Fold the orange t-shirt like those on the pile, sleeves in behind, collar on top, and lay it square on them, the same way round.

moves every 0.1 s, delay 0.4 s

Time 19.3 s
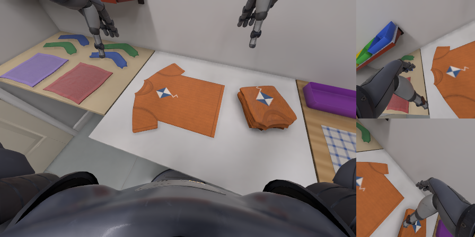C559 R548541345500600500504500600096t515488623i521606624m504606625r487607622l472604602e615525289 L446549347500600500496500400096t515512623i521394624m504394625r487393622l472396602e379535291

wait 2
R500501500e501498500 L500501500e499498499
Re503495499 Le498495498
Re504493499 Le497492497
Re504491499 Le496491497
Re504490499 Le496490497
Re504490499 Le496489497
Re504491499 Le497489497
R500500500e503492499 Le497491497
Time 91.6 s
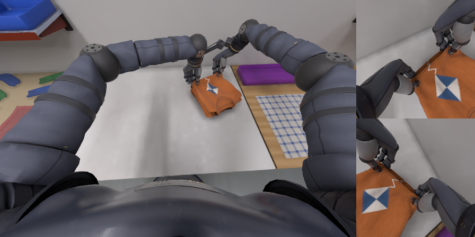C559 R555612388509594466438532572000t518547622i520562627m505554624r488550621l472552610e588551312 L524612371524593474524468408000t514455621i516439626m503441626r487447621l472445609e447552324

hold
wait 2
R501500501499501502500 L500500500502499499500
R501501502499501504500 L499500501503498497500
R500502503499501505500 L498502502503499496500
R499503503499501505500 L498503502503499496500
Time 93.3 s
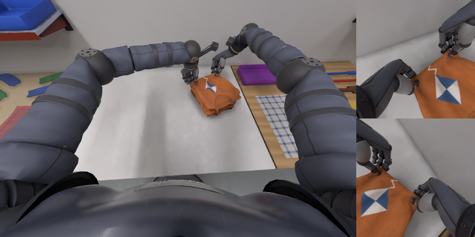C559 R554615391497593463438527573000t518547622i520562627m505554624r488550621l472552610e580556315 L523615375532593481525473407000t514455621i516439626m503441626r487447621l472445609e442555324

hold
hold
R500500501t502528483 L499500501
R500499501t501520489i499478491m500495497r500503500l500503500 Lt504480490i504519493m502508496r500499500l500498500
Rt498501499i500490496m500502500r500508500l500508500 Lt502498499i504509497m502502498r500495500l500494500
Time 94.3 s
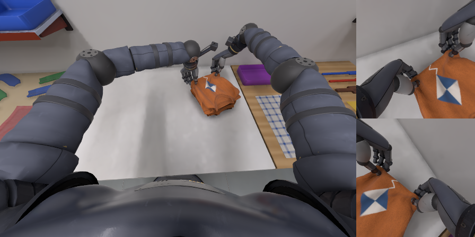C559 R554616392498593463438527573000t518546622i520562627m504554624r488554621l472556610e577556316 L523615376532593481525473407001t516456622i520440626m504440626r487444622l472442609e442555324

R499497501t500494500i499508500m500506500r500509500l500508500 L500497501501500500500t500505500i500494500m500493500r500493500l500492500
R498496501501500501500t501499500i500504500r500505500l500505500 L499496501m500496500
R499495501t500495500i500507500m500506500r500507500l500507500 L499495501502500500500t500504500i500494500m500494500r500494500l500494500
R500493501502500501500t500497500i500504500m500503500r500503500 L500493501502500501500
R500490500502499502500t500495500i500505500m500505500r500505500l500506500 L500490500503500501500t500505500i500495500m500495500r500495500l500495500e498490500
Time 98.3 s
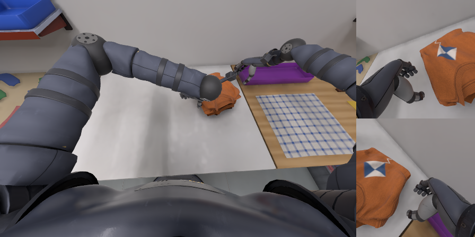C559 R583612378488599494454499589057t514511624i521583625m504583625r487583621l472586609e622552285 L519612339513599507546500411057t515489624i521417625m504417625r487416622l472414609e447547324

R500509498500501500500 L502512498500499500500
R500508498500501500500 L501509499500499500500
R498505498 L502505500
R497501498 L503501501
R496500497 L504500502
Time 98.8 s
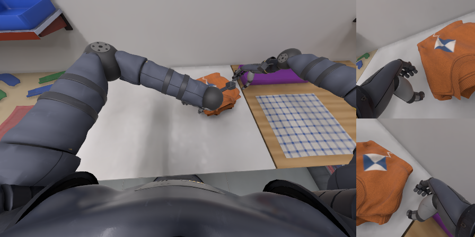C559 R584618376487599494456500590057t514511624i521583625m504583625r487583621l472586609e623554283 L521619337512599507549500413057t515489624i521417625m504417625r487416622l472414609e450551323

R496500497 L505500503
R495499497 L506500503
R494499497 L506500503e505507499
R493499496 L506499503e503511499
R492499496 L507499504e503510499
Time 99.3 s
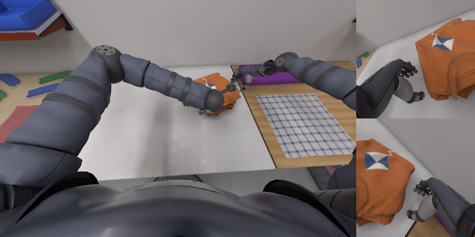C559 R582620375487599494457499590057t514511624i521583625m504583625r487583621l472586609e624554283 L522621338512599507550500413057t515489624i521417625m504417625r487416622l472414609e452552323

R492499497 L507499504e503508499
R493499497 L507500504e503508499
R493499496 L507499504e506510498
R493499495 L507499504e505510498
R493499496 L506498503e505508498
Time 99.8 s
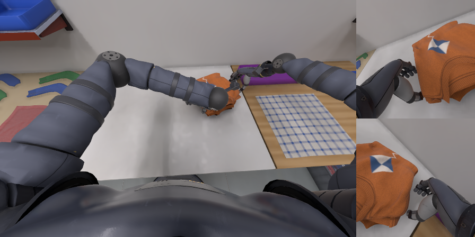C559 R579620373488599494457500590057t514511624i521583625m504583625r487583621l472586609e624554282 L526621340512599507550500413057t515489624i521417625m504417625r487416622l472414609e455556323

R494500496 L505497502e503506499
R494498497 L505496502t501501500e502505499
R495498498 L504496503e502505499
R496498498 L504496502e502503499
R496500498t501499500 L503498501
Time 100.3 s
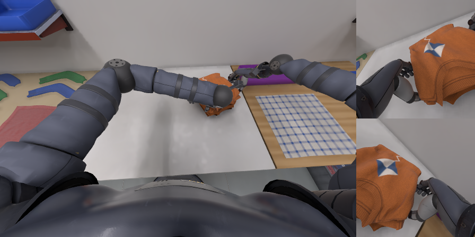C559 R576620371487599495457500590057t514511624i521583625m504583625r487583621l472586609e624553282 L529621342512599507550500413057t514489624i521417625m504417625r487416622l472414609e457561322

L502499501
hold
Ri500501501
Rt504499501
Lt502501501i501499501
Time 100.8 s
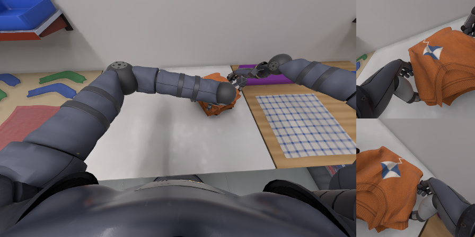C559 R574619370488599495457499590057t513511624i521583625m504583625r487583621l472586609e625552282 L531619343512599507550500413058t514490624i520417625m504417625r487416622l472414609e458562321

hold
Rt505500500
Rt503501500m500499500r500496500l500496500 Lt503500500
Rt502506500i500498500m500498500r500495500l500494500 Lt502501500r500501500l501502500
Rt502511499i500495499m500496499 Lt502496499i501502499m500501500r500505500l501506500
Rt502511499i500494499r500497500l500497500 Lt501491499i500505499m500503500
Rt502507499m500496499r500496500l500496500 Lt502488499i500507499m500504500r500505500l500504500
Ri500496500m500496500r500494500l500495500 Lt501492500m500504500r500505500l500504500
Rl500495500 Lt501495500i500505500m500505500r500506500l500505500
Rt501500500m500497500r500496500l500496500 Lt501498500m500504500r500506500l500506500
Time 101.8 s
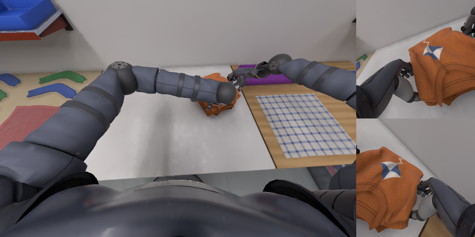C559 R573619370488599495456500590053t513514625i521582626m504581625r487579621l473581610e625552282 L531619343512599507550500413058t514490625i521417626m504417625r487418622l473416609e458562321

Rt501499501m500498501r500497500 Lt501500500m500504500r500505500l500505500
Rl500498500 Li501502500r500504500l500504500
Rr500498500 Li501502500m500502500
Ri501498500m500498500r500498500l500498500 Lr500502500l500502500
Rl500498500
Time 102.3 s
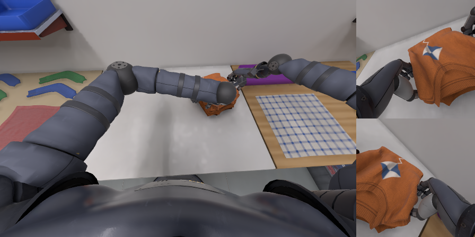C559 R573619370487599495457499590041t514520624i520577625m504576625r487573621l472574610e624552282 L531619343512599507550500413041t514480624i520424625m504424625r487427622l473424609e458562321

Rr500498500 Lt501500500
R501500500i500498500m500499500l500498500 L499500499r500501500l500501500
R503500501 L496500497
R505500502t501501500 L493500496m500501500
R507499503m500499500r500499500 L491500496
R508499504 L490499495i500501500
R508499505i500499500 L489499494
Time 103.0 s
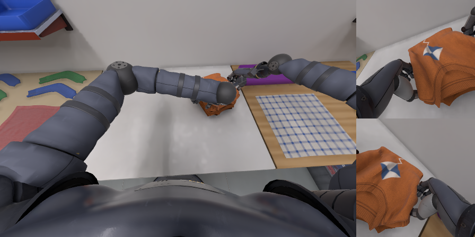C559 R573619370487599495457499590040t514519624i521575625m504573625r488568621l472571610e624552282 L531619343512599507550500413039t514480624i521426625m504426625r487431622l473429609e458562321

R509499505t500493500i500507500m500509500r500512500l500513500 L488498493
R509498505t500490500i500510500m500512500r500516500l501513500 L487497493t500508500i500492500m500491500r500488500l500487500
R510497505 L487495493t500509500i500490500m500489500l500484500
R510496506r500507500l500506499 L487493493r500487500
R511494506e499496502 L486491493r500493500e488490502
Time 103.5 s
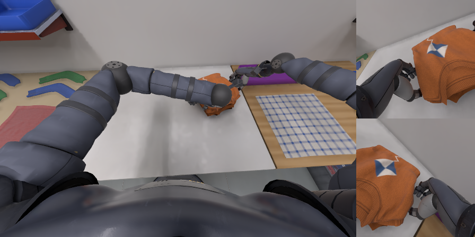C559 R577619372487599494457500590038t515520624i521574625m504572625r488567621l472570610e624553282 L527618340512599508550500413038t515480624i521427625m504427625r487432622l473430609e454562322

R510492506 L486489493e489480503
R510490505 L486488494499501501500e488478503
R510490503 L486487494499503501500
R509488502500500499500 L487485495499504501500t500507500i500493500m500493500r500493500l500494499e485484501
R509486501500499499500 L487484496499504501500t500516500i500484500m500485500r500485500l500487496e486478501
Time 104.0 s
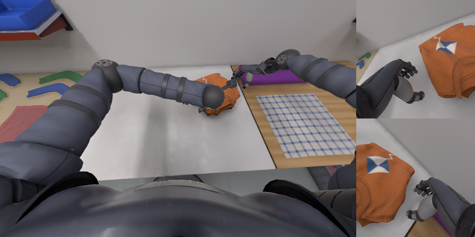C559 R583617375487599494457500590058t515510624i521583625m504584625r487583622l472585609e624553282 L520616336513599508550500413057t515489624i521417625m504417625r487418622l473414609e447561323

R509485501t500492500i500508500m500508500r500508500l501505500e500496499 L486483496499504502500t500521499i500478499m500479500r501481500l500485494e486476499
R509484500501499499500t500484500i500516500m500516500r500517500l500512497e503495498 L485483496500505502500t500517499m500484500e483481499
R508485499501498498500t500479499i500518500m500521500r500522500l500515494e502494497 L485484496500505501500m500491500r500492499l499493496e481487498
R507483499 L485484495499504501500r500495500e483484497
R507484498i500507499l500507496 L484485495499504501500r500497500e483478496
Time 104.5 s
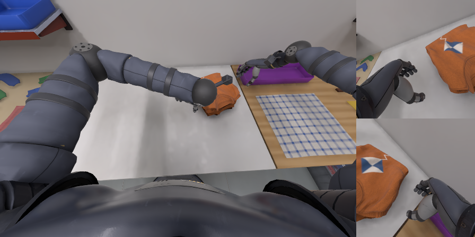C559 R588610376488599494456500590059t515510624i521584625m504584625r487584622l472586609e624551282 L512607333511599506544500410078t515499624i521406625m504406625r487406622l472405607e439548324

R508485498500500499500l499506497 L484486496499504501500e484477494
R508485498501500499500m500501500l499506497 L484486496499504501500e482483494
R507485498501500499500 L485487496500505501500
R505485499 L485487496500505501500
R505487498500500499500 L485488496499504502500
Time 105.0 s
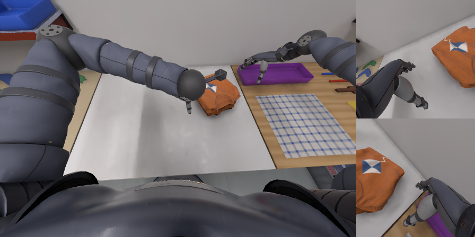C559 R592603376490599495454500589096t515489623i521604625m504605625r487607622l473599605e625548281 L504600331510599504537500407096t515512623i521394624m504394625r488393622l472398604e431540322

R506486498500500498500 L485488497499504501500
R506487497 L486489497500504501500
R505488497501500499500 L486490497500504501500
R504489498 L487491497500504501500
R504489498 L488491498500503501500
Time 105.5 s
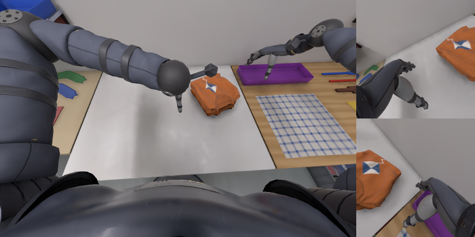C559 R596595375492600496454500589096t515488623i521604625m504606625r487607622l472604602e626546279 L496593329508600503530500405096t515512623i521394624m504394625r488393622l472398604e421534319

R503490498500500499500 L489492498500503501500
R503491498 L490493498499503501500
R503492497 L490494498499503501500
R503492498501500499500 L491494498500503500500
R502493498 L493495498
